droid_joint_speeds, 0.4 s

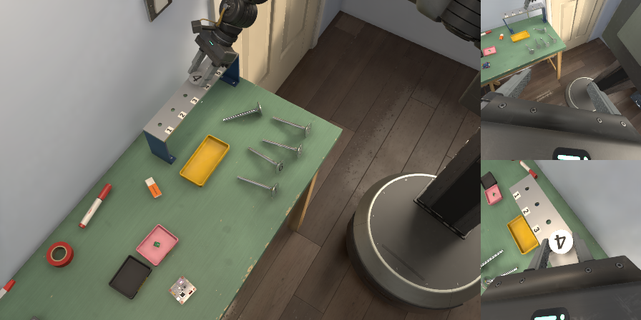R joints 126 101 -132 88 -43 -4 86, 446 -735 930, 65 -12 -75, -19 -98 -1, 44. L joints 94 35 -63 114 -65 35 -110, 417 48 1188, -26 -72 -64, -89 44 -14, 110. Torso joints 736. Camera 908 -99 1890, -33 -34 -88, -71 71 -1

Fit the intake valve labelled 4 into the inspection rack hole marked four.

[0.00, -0.01, 0.00, 0.00, -0.01, -0.01, 0.00, 0.40, 0.00, 0.00, 0.00, 0.00, 0.00, 0.00, 0.00, 0.00, 0.000]
